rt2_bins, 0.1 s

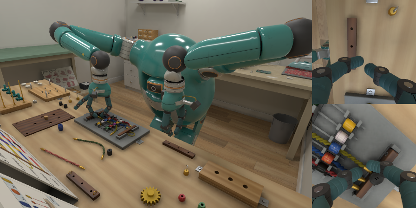R 393 -119 32, 7 -6 -100, 63 -77 9, 51, tips 0 -11 146, 12 12 145, -12 103 128. L 381 243 93, -7 0 -100, 100 0 -7, 48, tips 0 9 145, 12 -9 146, -12 -103 128. Base. Camera 851 517 434, -73 -54 -42, -60 80 4

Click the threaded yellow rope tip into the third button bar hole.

0 128 129 129 128 128 128 142 128 129 127 128 128 128 128 128 128 128 128 128 128 128 128 157 128 128 128 128 128 128 128 128 128 128 128 128
